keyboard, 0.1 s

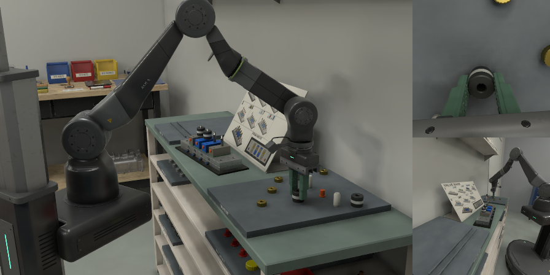R 237 503 1171, 0 100 0, -46 0 89, 30. Base. Camera 548, -1 28 96, 100 3 0

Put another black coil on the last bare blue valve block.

> a10 r7 w14 x30
